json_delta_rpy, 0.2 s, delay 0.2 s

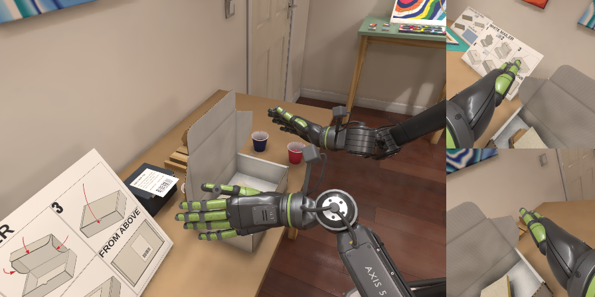R 556 -100 154, 87 31 -38, 38 -91 15, 30, tips 58 103 74, 27 144 97, 4 154 102, -18 145 97, -40 123 85. L 614 167 189, 70 -60 -40, -69 -72 -12, 30, tips 55 -104 74, 26 -143 96, 5 -154 102, -17 -142 102, -40 -123 84. Base. Camera 473 565 614, 26 -76 -60, -96 -29 -5

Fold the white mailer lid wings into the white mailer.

{"right": {"position": {"x": -12.8, "y": 11.2, "z": -8.5}, "rotation": {"roll": -4.1, "pitch": 0.4, "yaw": 6.5}, "thumb": {"thumb_x": 1.6, "thumb_y": -0.8, "thumb_z": -0.4}}, "left": {"position": {"x": -13.5, "y": -4.8, "z": 7.0}, "rotation": {"roll": 4.0, "pitch": -0.7, "yaw": -6.1}}}
